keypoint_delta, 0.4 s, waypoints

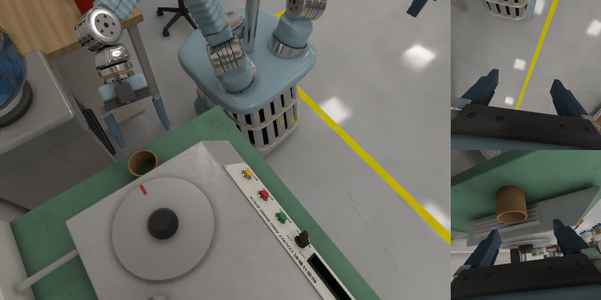R -182 539 313, 30 70 -64, 91 0 42, 94. L 551 498 708, 0 100 0, 75 0 66, 94. Camera 1390, 0 89 45, 100 0 0

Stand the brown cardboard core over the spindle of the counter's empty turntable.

R482524501489493495495493480 L500500500500500500500500500
